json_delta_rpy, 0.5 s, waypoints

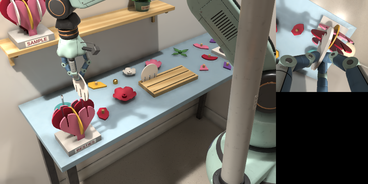R 467 315 1042, -1 -5 -100, 7 100 -5, 1, tips 0 -12 146, 6 3 145, -6 4 144. Base. Camera -262 655 1545, 62 -52 -59, -64 -77 1

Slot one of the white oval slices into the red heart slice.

{"arm": {"position": {"x": 0.9, "y": 0.1, "z": -25.8}, "grip": 0.00, "thumb": {"thumb_x": -1.0, "thumb_y": 12.2, "thumb_z": -6.2}, "index": {"index_x": -8.4, "index_y": -10.7, "index_z": -7.1}, "middle": {"middle_x": 10.7, "middle_y": -7.0, "middle_z": -7.1}}}
